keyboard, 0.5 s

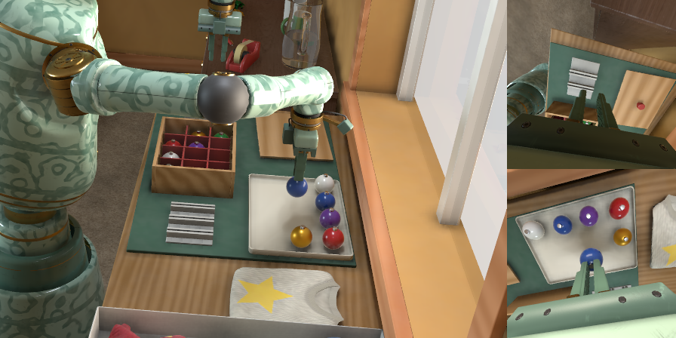R 179 865 1459, 0 100 0, 1 0 -100, 10. L -23 809 1946, 0 100 0, 100 0 1, 20. Base. Camera 1768, 5 51 86, 100 -9 0

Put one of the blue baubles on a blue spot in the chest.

R> a77 r9 w78 x2
